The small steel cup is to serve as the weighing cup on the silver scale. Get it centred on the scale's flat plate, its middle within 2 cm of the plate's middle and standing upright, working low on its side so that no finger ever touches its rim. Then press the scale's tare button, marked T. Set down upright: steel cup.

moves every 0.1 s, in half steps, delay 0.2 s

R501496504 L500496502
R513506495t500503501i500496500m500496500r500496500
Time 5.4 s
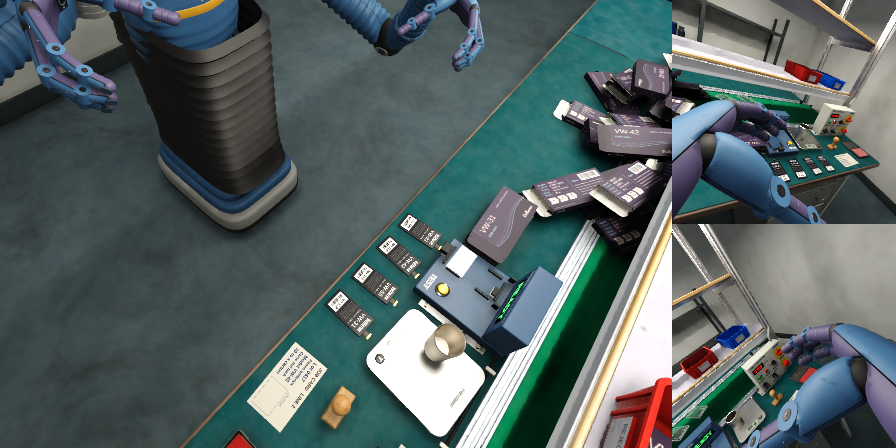C560 R450569341590534473471500404116t515473639i523611642m506611642r489611637e318622338 L553608413438540433431512571116t515527639i523389642m506389642r489389637e559687540

R531522484501502504500t500506502i500493500m500493500r500493500 L498498502
R552538474501502506500t500509502i500490500m500490500r500490500
R567548467501502506500t500509501i500490500m500489500r500490500 L501498504
R574554461501502506500t500507501i500495500m500495500r500495500e568544483
R574554461501504506500t500505501i500495500m500495500r500495500e562540484
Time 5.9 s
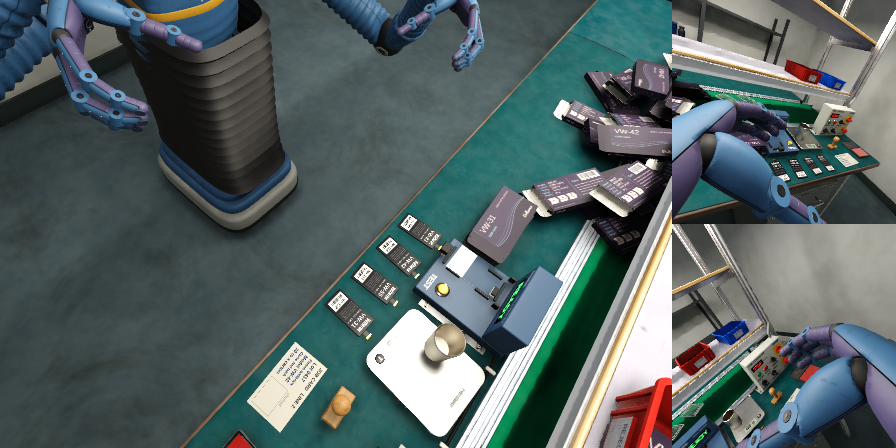C560 R458575336589536472470499405106t515481641i523602642m506602642r490603637e325626336 L553608413438540433431512571116t515527639i523389642m506389642r489389637e559687540

R572552462501504506500t500503502i500499500m500499500r500496500 L498496502
R572554462502504508500t500512502i500493500m500496500
R574556461502502508500t500499499i500499500m500499500r500499500
R574556461501502506500t500499500i500498500m500498500r500499500e562536496
R574554461501504506500t499495501i500501500e562532496
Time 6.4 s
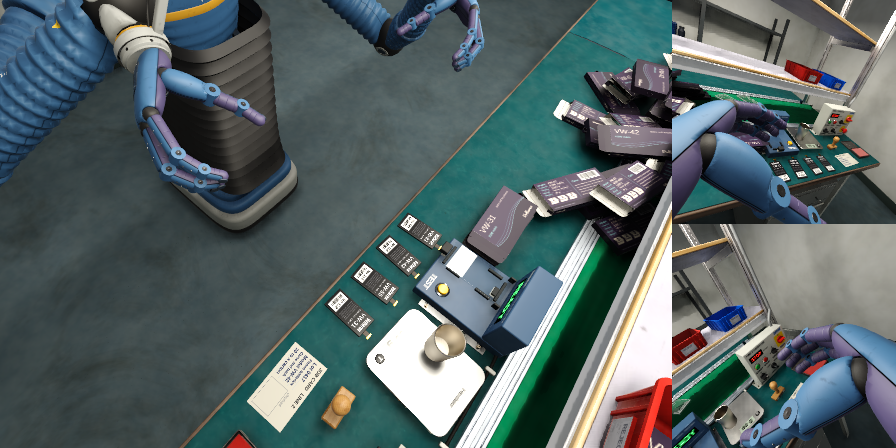C560 R477591325585543471468499405087t515492643i523594642m506595642r490595637e342636332 L553608413438540433431512571116t515527639i523389642m506389642r489389637e559687540

R572552462501504506500e563532498
R574556463501504506500e563534500
R574556461501504506500e563532500
R574554461501502506500e564528502
R572554462502502508500e562528504
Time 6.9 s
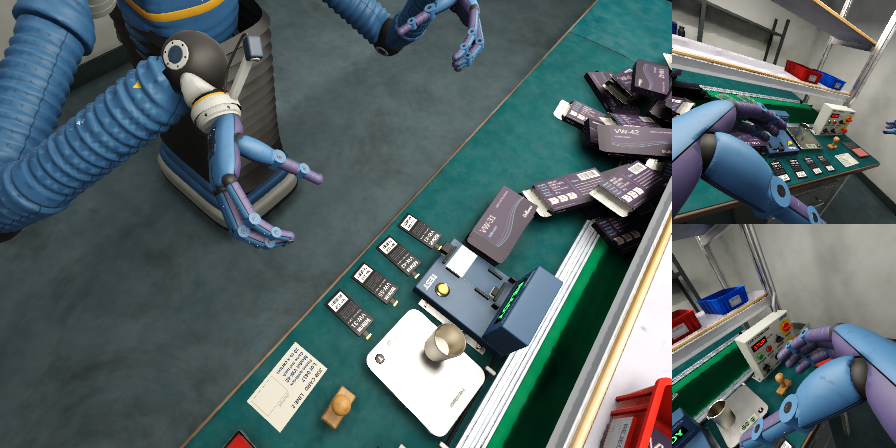C560 R495606315582548469466499406091t514488644i523594642m506594642r490595637e358645331 L553608413438540433431512571116t515527639i523389642m506389642r489389637e559687540

R572552462501504506500e564524506
R572554464501504506500e564524506
R574554463501504506500e567524508
R574554461501502506500e567520509
R574554461501502506500e567518511
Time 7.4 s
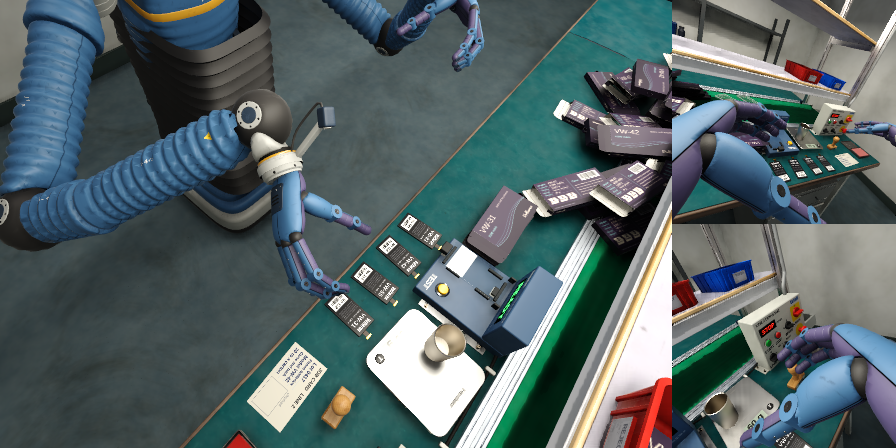C560 R517623303578554468463498407091t514488644i523594642m506594642r490595637e374651332 L553608413438540433431512571116t515527639i523389642m506389642r489389637e559687540

R572554462501504506500e570518513
R570554464501504506500e570514513
R569552466501504506500e568512515
R559546470501502506500e562510515
R548534476501502504500e554508514
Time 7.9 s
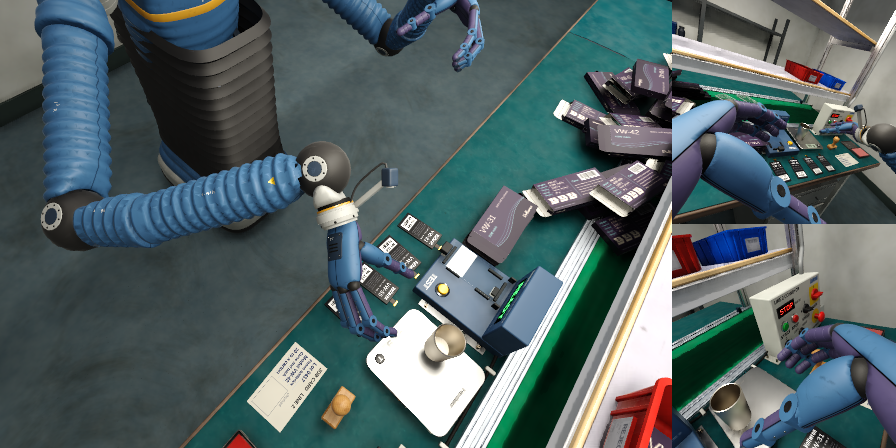C560 R537640292573560467461497408091t514488644i523594642m506594642r490595637e391655334 L553608413438540433431512571116t515527639i523389642m506389642r489389637e559687540

R530522486e536506509
hold
hold
hold
hold
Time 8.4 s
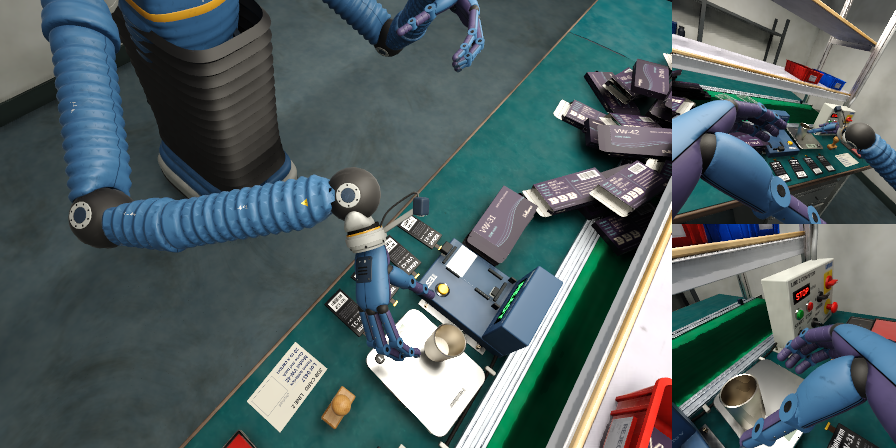C560 R546647288571562467460497408091t514488644i523594642m506594642r490595637e401656337 L553608413438540433431512571116t515527639i523389642m506389642r489389637e559687540

hold
hold
R498492500 L498496502
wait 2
R498496502
hold
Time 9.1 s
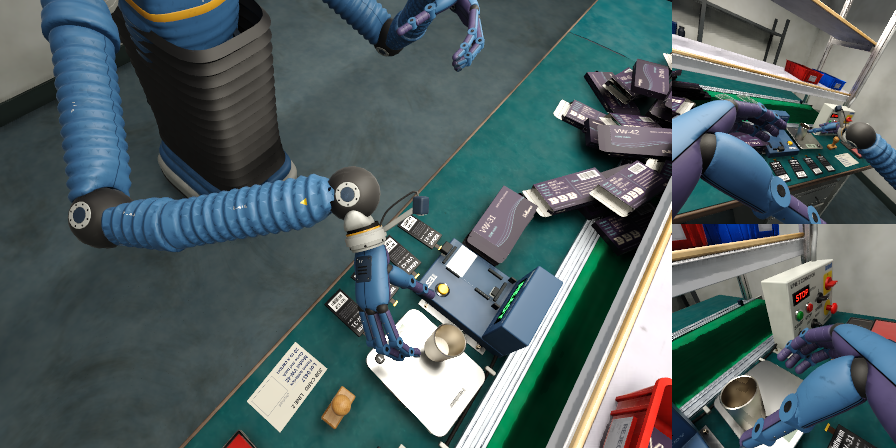C560 R546647288571562467460497408091t514488644i523594642m506594642r490595637e401656337 L553608413438540433431512571116t515527639i523389642m506389642r489389637e559687540

R500498502
R510516498
R522536496
R535548491
R542548488
R540542484e540508515
R532532488
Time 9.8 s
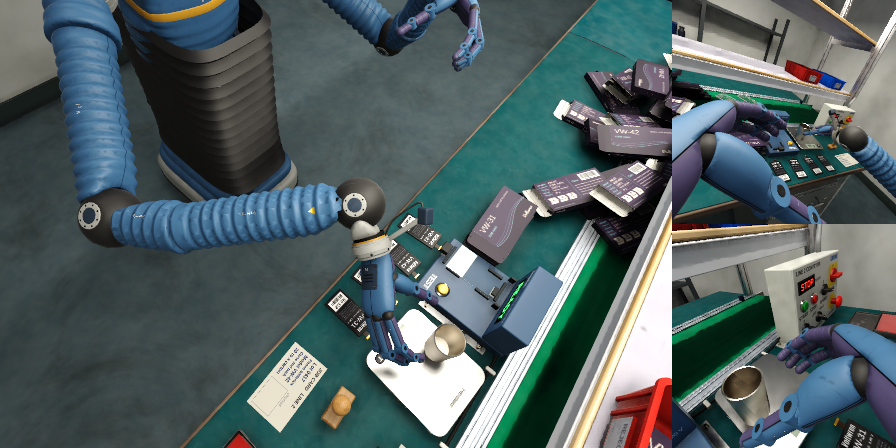C560 R550654286571562467460497408091t514488644i523594642m506594642r490595637e405659339 L553608413438540433431512571116t515527639i523389642m506389642r489389637e559687540

R524520489
R519516492500500502500
R511506496
hold
R498496502
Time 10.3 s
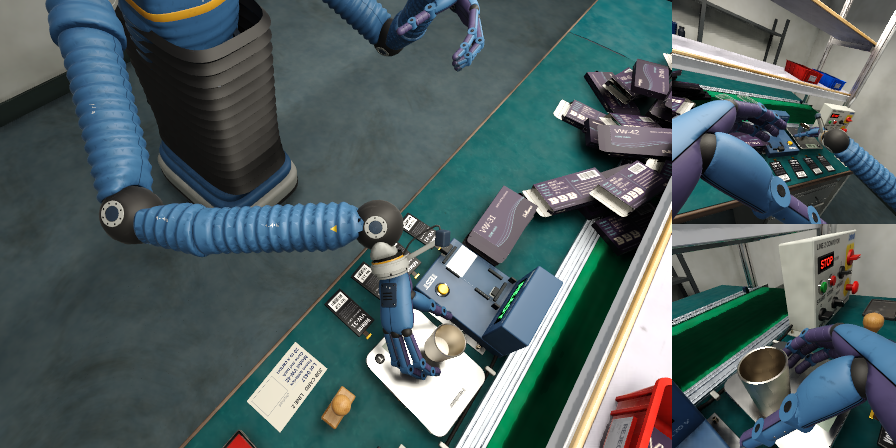C560 R559663283571562467460497408091t514488644i523594642m506594642r490595637e412660342 L553608413438540433431512571116t515527639i523389642m506389642r489389637e559687540

hold
Rt500501499i500498500m500498500r500498500
Rt500506498i500495500m500495500r500495500
Rt500509498i500492500m500492500r500492500
Rt500509499i500490500m500490500r500490500
Rt500505500i500489500m500489500r500489500
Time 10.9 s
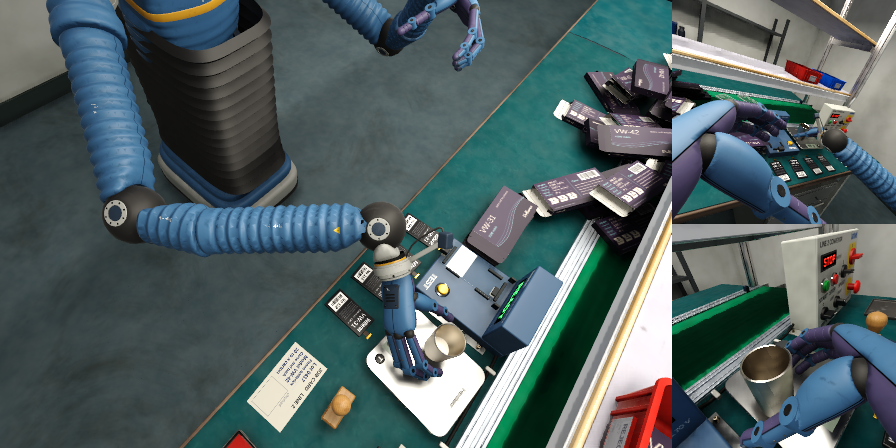C560 R559663283571563467460497408086t515491643i523592642m506592642r490593637e413660342 L553608413438540433431512571116t515527639i523389642m506389642r489389637e559687540

Rt501505498i500489500m500489500r500489500
Rt501506499i500495500m500495500r500495500
Rt500506501i500495500m500495500r500495500
Rt500501500i500499500m500499500r500496500
Rt500503501i500497500r500494500
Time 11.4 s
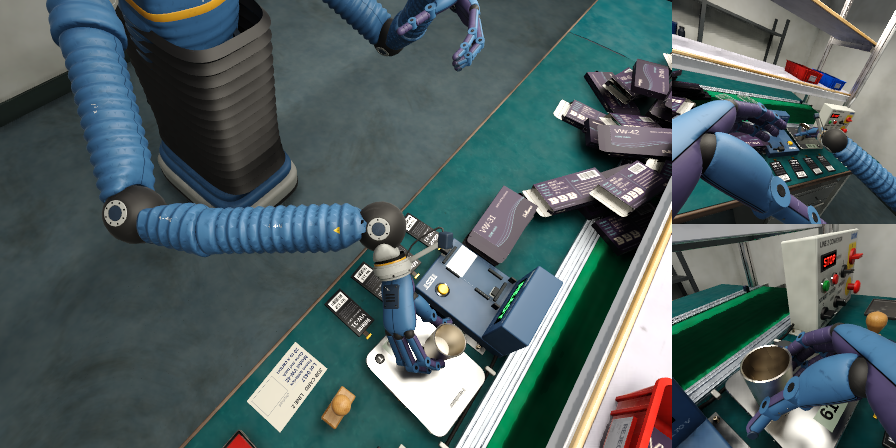C560 R559663283571562467460497408062t515500643i523577642m506577642r490577637e413660342 L553608413438540433431512571116t515527639i523389642m506389642r489389637e559687540

Rt500507502i499495499m500498499
Rt501510502i499493499r500498500
R498494500
R498484500i500492498m500496499r500499500
R498476500t500507501i500491498
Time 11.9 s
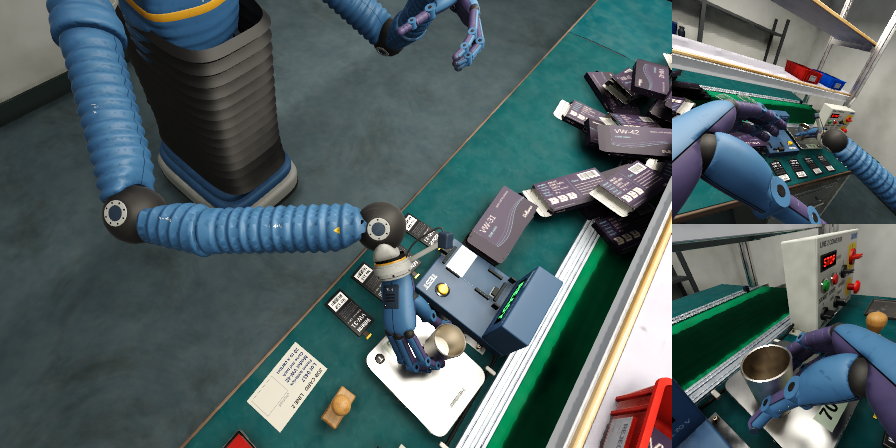C560 R559663283571562467460496408057t515504644i523576642m506575642r490571637e412660342 L553608413438540433431512571116t515527639i523389642m506389642r489389637e559687540

R498478502
hold
hold
hold
R492496479
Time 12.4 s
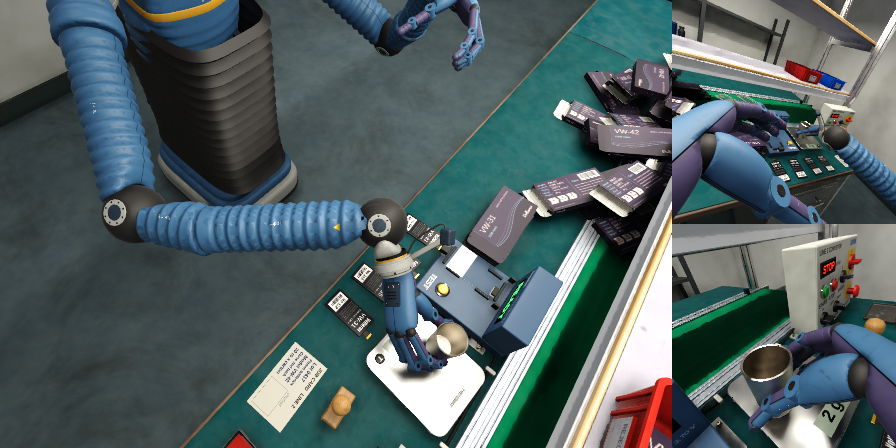C560 R559660283571562467460497408056t515504644i523576642m506575642r490570637e413659342 L553608413438540433431512571116t515527639i523389642m506389642r489389637e559687540

R485496456e497490494
R482500450e495490495
R484506458e498496498
R491508473e502502502
R493510487e505506503
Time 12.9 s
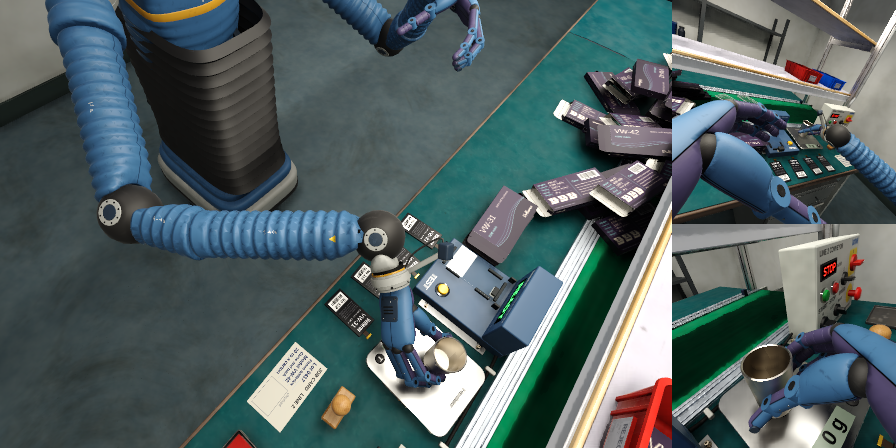C560 R557661275571563467460497408056t515504644i523576642m506575642r490570637e411658340 L553608413438540433431512571116t515527639i523389642m506389642r489389637e559687540

R497506496e505506503
hold
hold
hold
Rt501503500i499496499m500499500
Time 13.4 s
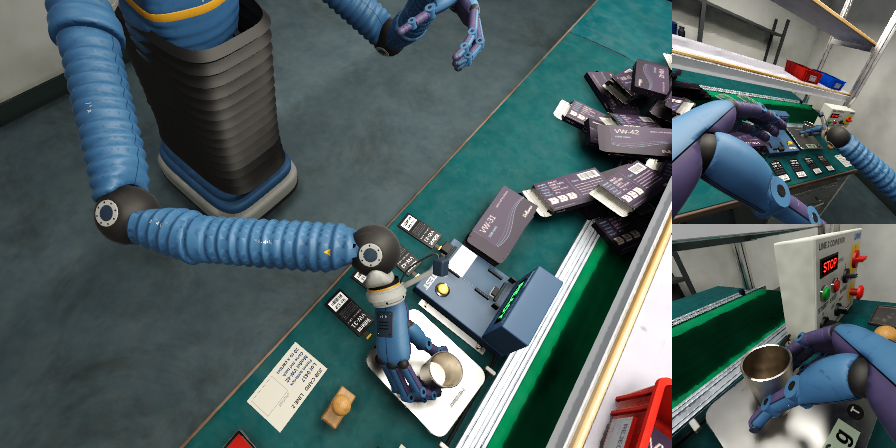C560 R556663271571562467460497408056t515504644i524576642m506575642r490570637e410658340 L553608413438540433431512571116t515527639i523389642m506389642r489389637e559687540

Rt500499500i500499500m500499500
Ri500501500m500501500r500501500
hold
Rt499500500i500501500m500502500r500502500
Rt500499500i500501500r500502500
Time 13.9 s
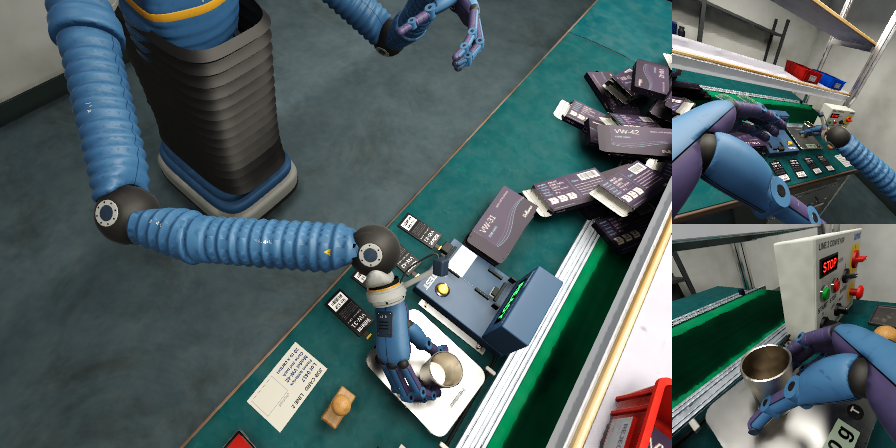C560 R556663271571562467460496408059t515502644i524576642m506575642r490570637e410658340 L553608413438540433431512571116t515527639i523389642m506389642r489389637e559687540

Rt500495499i500506500m500505500r500506500
Rt501490498i500511500m500510500r500512500
Rt500489499i499512500m500513500r500516500
Rt500490501i499511500m500512500r500517500
Rt500496500m500508500
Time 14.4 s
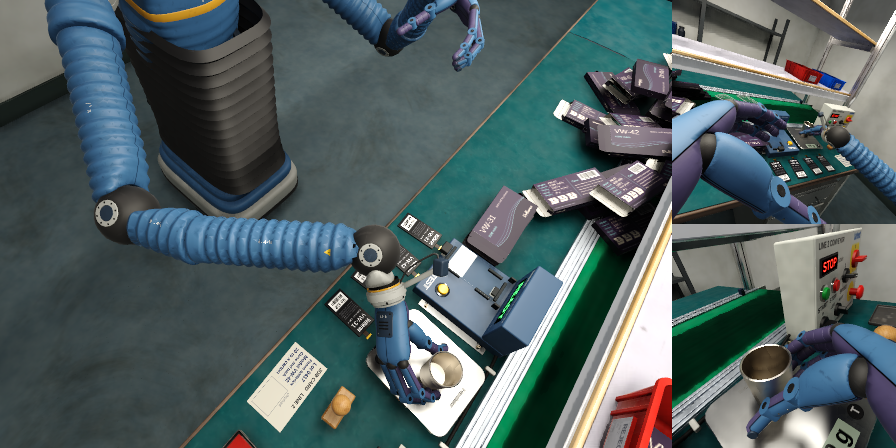C560 R556663271571562467460497408070t515498643i524583643m506581642r490577637e410658340 L553608413438540433431512571116t515527639i523389642m506389642r489389637e559687540

Rt500497500
R489492508498500502500t500499500
R470488516495500507500
R449482530492498514500
R427478543490496520500e437492482
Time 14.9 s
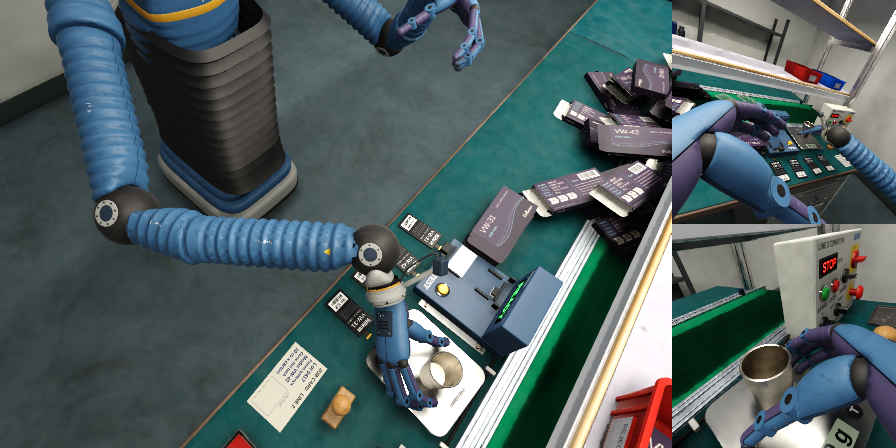C560 R555663272570563467460496408090t515489643i523594643m506594642r490594637e410658340 L553608413438540433431512571116t515527639i523389642m506389642r489389637e559687540

R420478552488494523500e431488479
R424482549490494522500e438490483
R448492538493496518500e462496491
R477492519
R495496507
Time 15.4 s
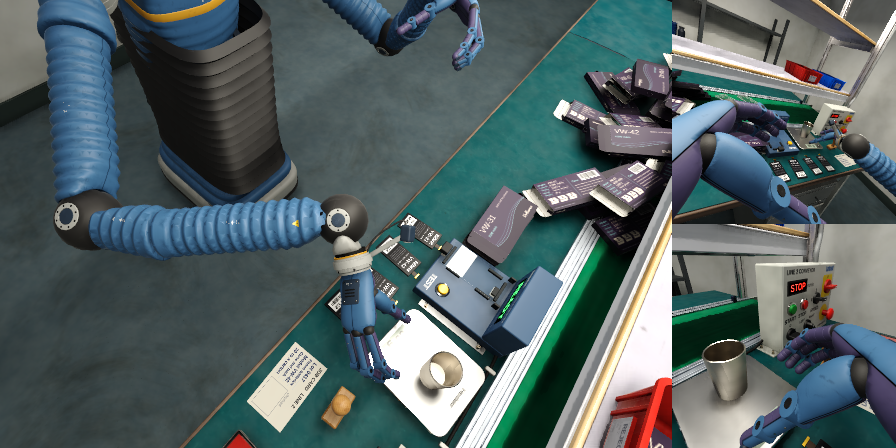C560 R537659282560570463465481408091t515488644i523594643m506594642r490594637e393656335 L553608413438540433431512571116t515527639i523389642m506389642r489389637e559687540

hold
hold
R498496502
R498496502
hold
hold
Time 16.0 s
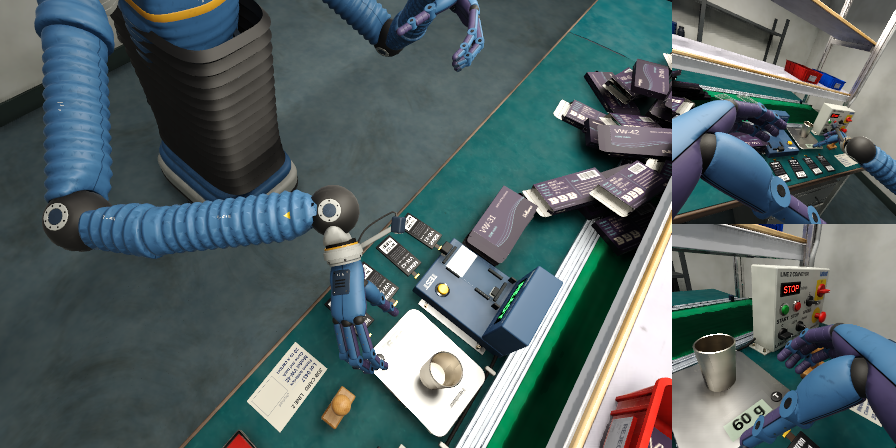C560 R534659284558572462466479408091t515488644i523594643m506594642r490594637e391656335 L553608413438540433431512571116t515527639i523389642m506389642r489389637e559687540

Rt506503501i501504500m500501500
Rt540527500i501519497m500510501r500505500
Rt566562484i503545486m499535502r498521500
Rt560591460i503550479m499560488r496542494
Rt516599444i503544473m498561477r493554481
Rt484571456m499539476r495539480
Ri500511489m499517486r497521485
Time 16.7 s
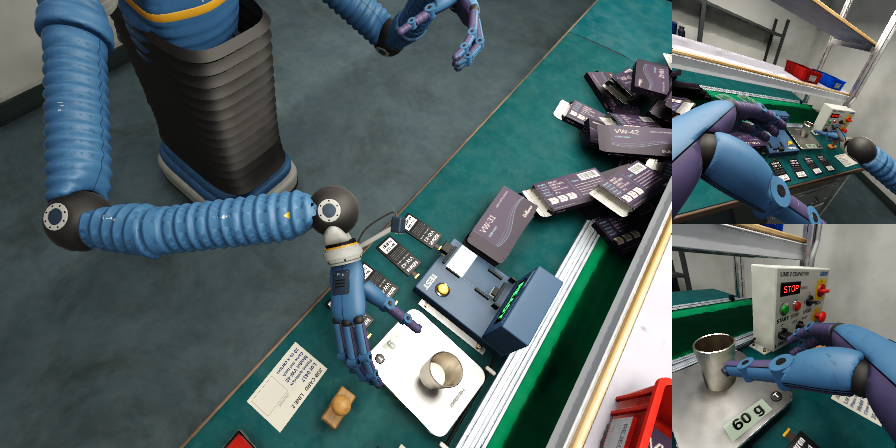C560 R534659284558572462466479408072t583547629i526637631m505631643r488618638e391656335 L553608413438540433431512571116t515527639i523389642m506389642r489389637e559687540

Rt488509496i498498502m500503496
Rt497491508i491471523m499474519r500492507
Rt492473515i488432537m499412525r502440525
Rt479457514i490401526m501375484r507388500
Rt463447501i496420508m503400445r508391451
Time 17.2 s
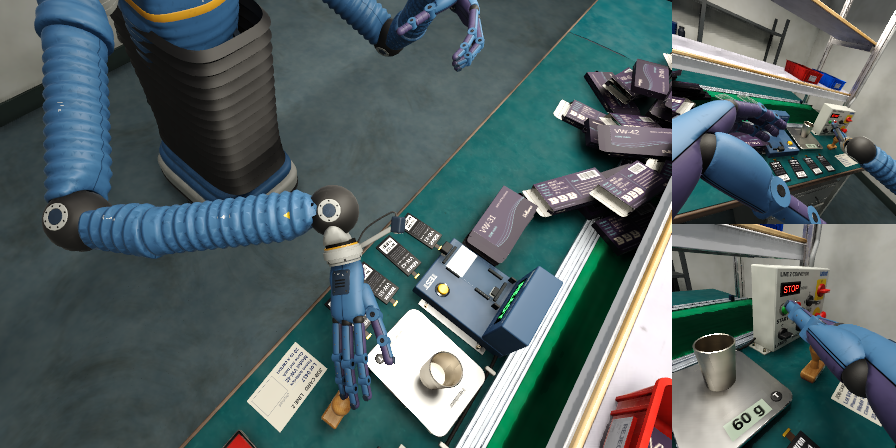C560 R534659284558572462466479408028t567615588i524652620m504664625r483657618e391656335 L553608413438540433431512571116t515527639i523389642m506389642r489389637e559687540

Rt466458493i501456497m503454439r505438431
Rt477474491i501485496
Rt492490495i501491497
Rt496495498i500495498m500499497r500500496
R496506491t498497499i500496498
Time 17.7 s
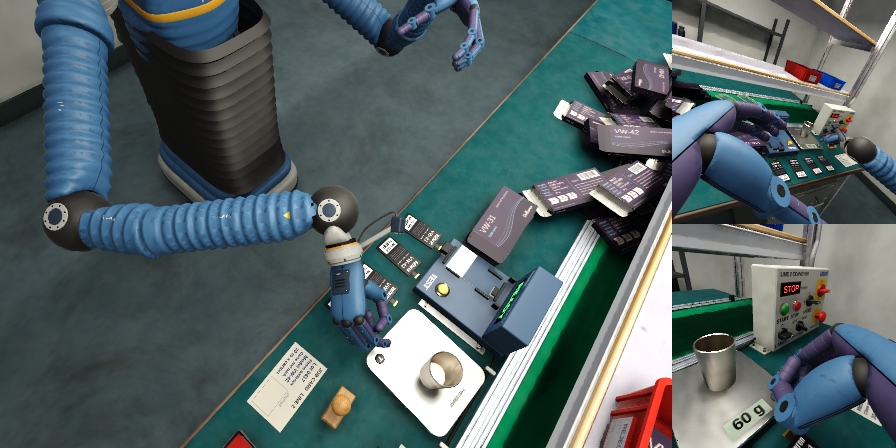C560 R534659284558572462467479408000t526553593i515549645m506535583r491531574e391656335 L553608413438540433431512571116t515527639i523389642m506389642r489389637e559687540

R490524469i500498499
R487534462
R491530475
R496522491
R498516498e503504504
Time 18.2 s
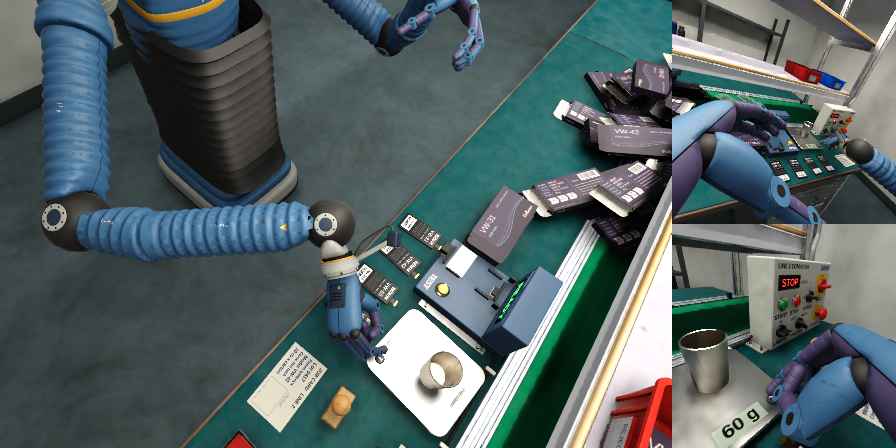C560 R533664279558572462467479408000t522547591i515542642m506534580r491531570e389657335 L553608413438540433431512571116t515527639i523389642m506389642r489389637e559687540

R498508500
R498502502
hold
hold
hold
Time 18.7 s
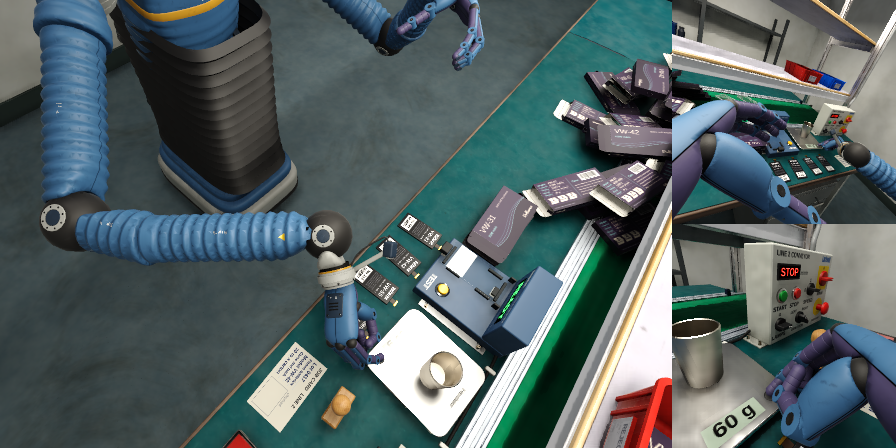C560 R532668278558572462466479408000t522547591i515542642m506534580r491531570e388658335 L553607413438540433431512571116t515527639i523389642m506389642r489389637e559687540

R493472507
R487440517i500501501
R476416533i500500501e489474488
R464416548e479472488
R458428555i500499499e474480491
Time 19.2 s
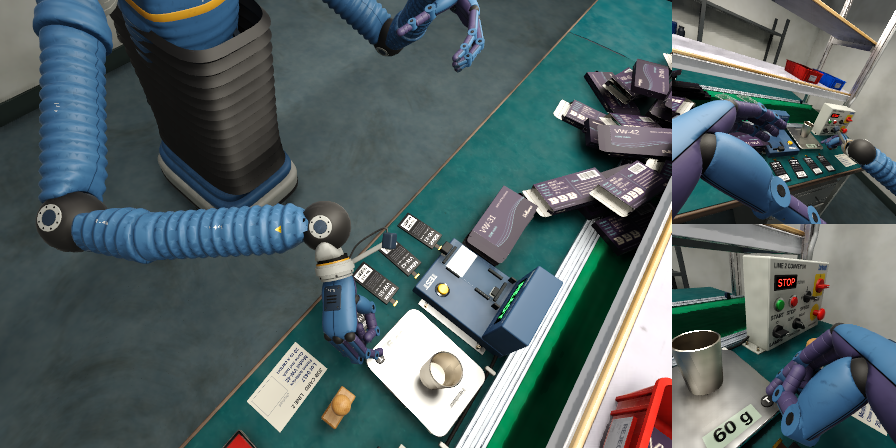C560 R531663279558572462467479408000t522547591i515542642m506534580r491531570e388657335 L553608413438540433431512571116t515527639i523389642m506389642r489389637e559687540

R459440553i500500499
R474466536
R490486514500500502500
R500496502
hold
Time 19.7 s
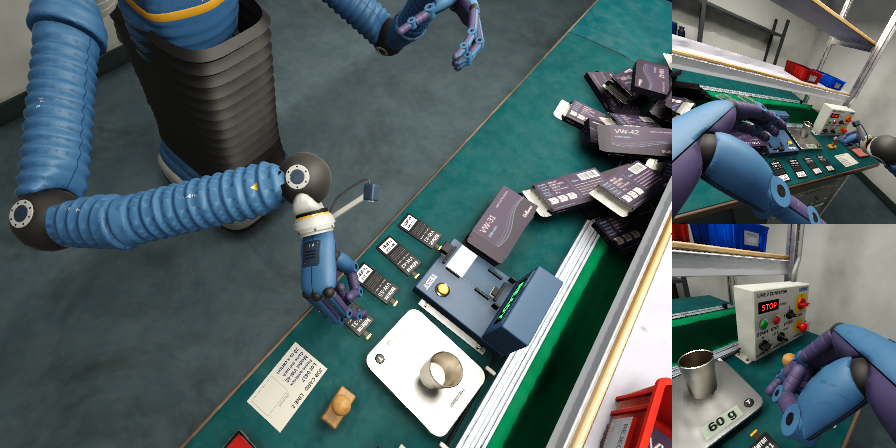C560 R522647291558572462466478408000t522547591i516542642m506534580r491531570e381652332 L553608413438540433431512571116t515527639i523389642m506389642r489389637e559687540

hold
hold
hold
R500494502
hold
hold
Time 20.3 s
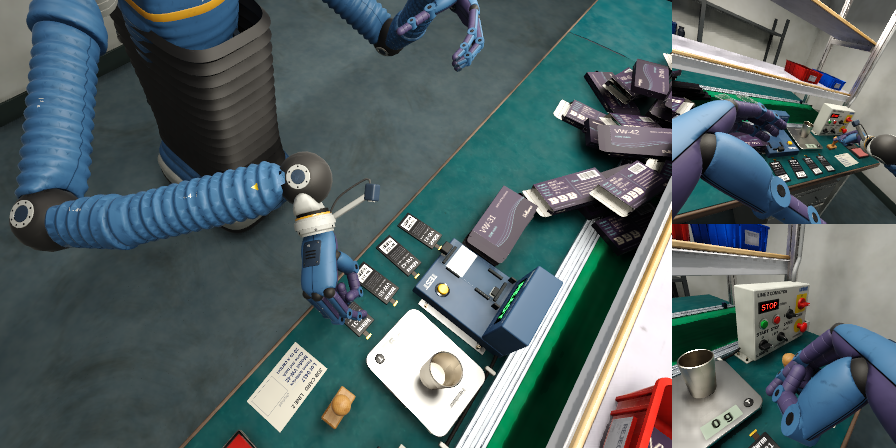C560 R522647291558572462467478408000t522547591i516542642m506534580r491531570e381652332 L553608413438540433431512571116t515527639i523389642m506389642r489389637e559687540

hold
Rt500500502i499504501m500500501
Rt499497521i498521505m500500510r500499506
Rt497474546i499543505m498514538r499504531
Rt495444547i503555501m497546556r498530557
Rt495432526i507547496m499564547r498571558
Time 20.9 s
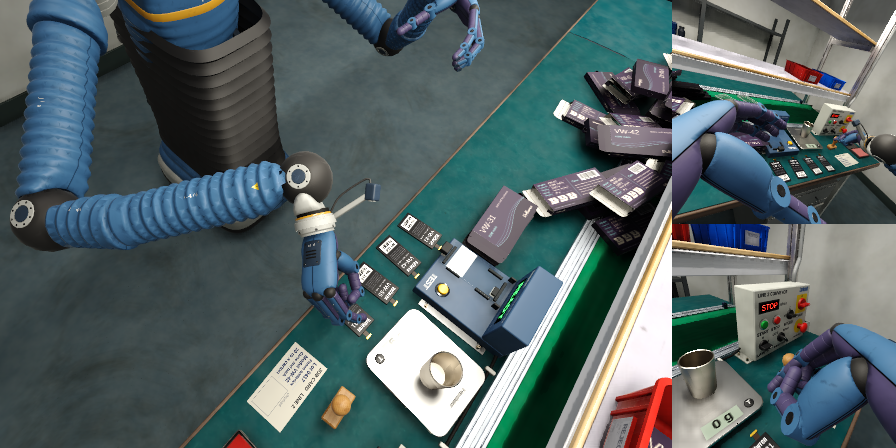C560 R522647291558572462467478408000t521546604i514554645m506534587r491530574e381652332 L553608413438540433431512571116t515527639i523389642m506389642r489389637e559687540

Rt497454504i507528495m501560522r500573534
Rt499478496i506512497m502533504
Rt499492498m501516500r501519498
Rr500506499
hold
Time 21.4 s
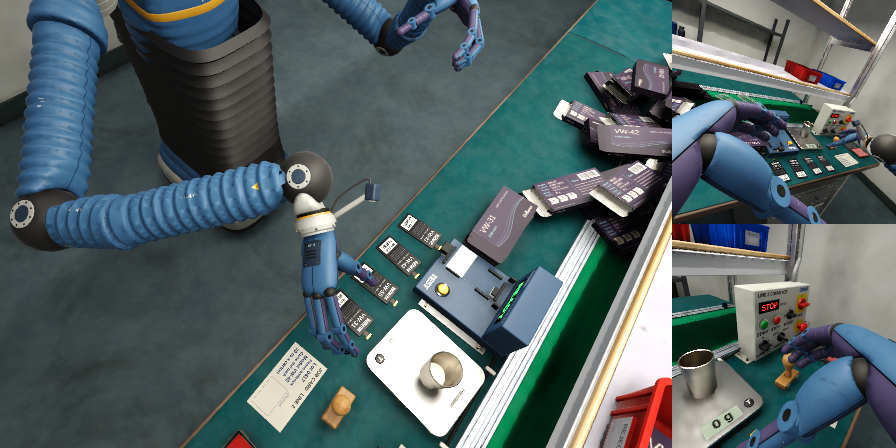C560 R522647291558572462467478408116t516475640i522611642m505607642r490607638e381652332 L553608413438540433431512571116t515527639i523389642m506389642r489389637e559687540

hold
hold
hold
hold
hold
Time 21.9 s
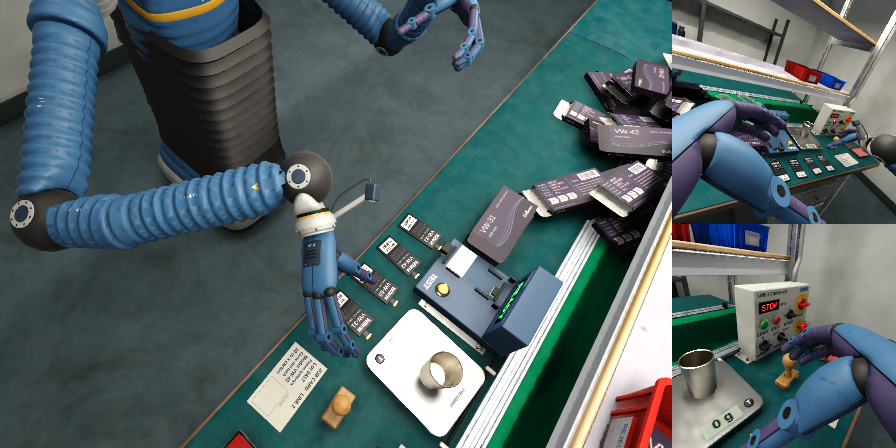C560 R522647291558572462467478408116t515473639i523611642m506611642r490611638e381652332 L553608413438540433431512571116t515527639i523389642m506389642r489389637e559687540

hold
hold
hold
hold
hold
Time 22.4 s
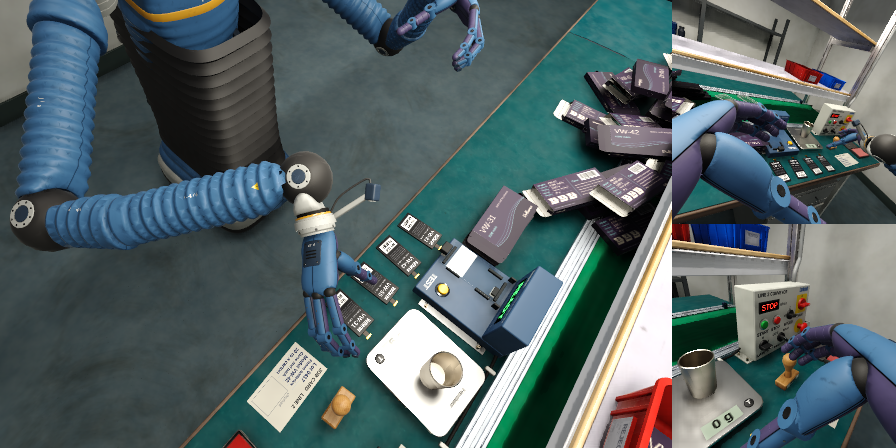C560 R522647291558572462467478408116t515473639i523611642m506611642r490611638e381652332 L553608413438540433431512571116t515527639i523389642m506389642r489389637e559687540

done
